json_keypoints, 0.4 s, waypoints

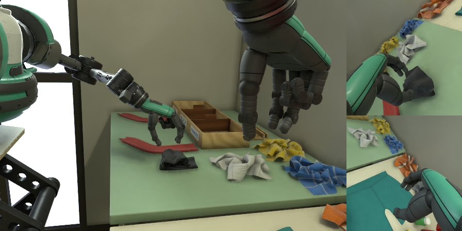R 503 -380 278, -1 1 -100, 89 45 0, 49, tips 15 15 125, 23 79 126, 6 79 126, -10 40 66, -22 39 59. L 477 90 85, 20 -4 -98, -97 13 -21, 42, tips 15 -20 124, 23 -79 126, 6 -76 125, -10 -40 65, -21 -39 59. Base. Camera 312 -685 377, 22 94 -26, 98 -21 4
{"right": {"points": [504.1, -380.8, 398.3, 472.4, -395.4, 278.3, 534.4, -364.4, 278.2], "thumb": [15.1, 14.8, 124.7], "index": [23.3, 78.9, 125.5], "middle": [6.2, 79.3, 125.5], "ring": [-10.1, 40.4, 65.8], "little": [-21.7, 38.9, 59.4]}, "left": {"points": [452.3, 94.9, 202.2, 446.4, 94.4, 78.4, 506.7, 86.4, 91.1], "thumb": [15.3, -20.4, 124.2], "index": [23.5, -78.6, 125.7], "middle": [6.3, -76.5, 125.1], "ring": [-9.9, -40.0, 65.3], "little": [-21.4, -38.9, 59.0]}, "base": [0.0, 0.0, 0.000]}

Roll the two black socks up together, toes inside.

{"right": {"points": [504.0, -380.7, 398.1, 472.3, -395.4, 278.2, 534.4, -364.4, 278.0], "thumb": [15.3, 14.5, 124.7], "middle": [6.2, 78.9, 125.5], "ring": [-10.2, 40.5, 65.5], "little": [-21.3, 38.3, 58.7]}, "left": {"points": [442.2, 96.0, 180.3, 439.8, 95.0, 57.3, 492.8, 88.0, 68.4], "thumb": [15.4, -25.1, 123.8], "index": [23.5, -72.6, 124.7], "middle": [6.3, -72.2, 124.1], "ring": [-9.9, -40.4, 65.5], "little": [-21.2, -38.9, 59.0]}, "base": [0.1, 0.0, 0.000]}
